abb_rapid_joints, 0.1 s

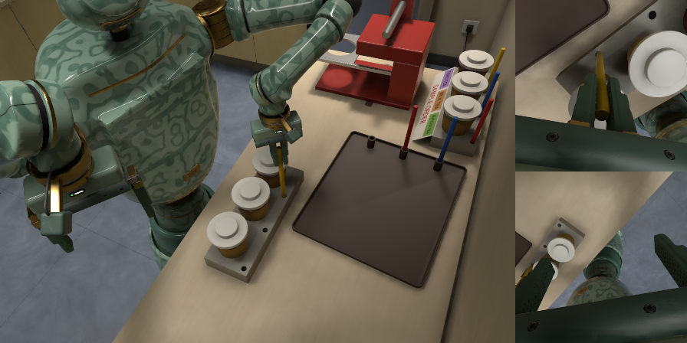R joints 148 52 -107 102 -106 137 -158, 393 -277 471, 0 0 -100, -39 -92 0, 110. L joints 107 44 -104 136 -123 91 31, 345 140 196, 9 -6 -99, -57 -82 0, 12. Torso joints 340. Base. Camera 794 -328 936, -49 42 -77, 74 66 -11
T_ROB_R: MoveAbsJ [147.6,52.2,-106.9,102.4,-106.4,136.7,-157.7], vmax, fine, tool0;
T_ROB_R: g_MoveTo 110.0;
T_ROB_L: MoveAbsJ [106.6,43.6,-104.2,136.1,-122.9,91.2,31.2], vmax, fine, tool0;
T_ROB_L: g_MoveTo 11.6;
Set_torso [340.1];
Set_base [0.0,0.0,0.0];

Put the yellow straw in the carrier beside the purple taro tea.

T_ROB_L: MoveAbsJ [105.9,43.7,-104.7,136.2,-123.8,90.8,31.5], vmax, fine, tool0;
T_ROB_L: g_MoveTo 8.7;
